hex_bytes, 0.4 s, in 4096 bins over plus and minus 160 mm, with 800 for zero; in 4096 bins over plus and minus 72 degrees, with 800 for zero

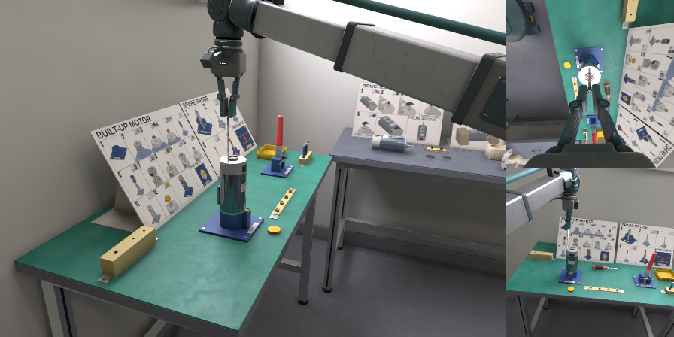R -55 172 852, -1 100 1, -94 -1 35, 8. Base. Camera 500, 1 35 94, 100 -2 0

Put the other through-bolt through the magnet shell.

8097F9ADA800800800FFF800800800
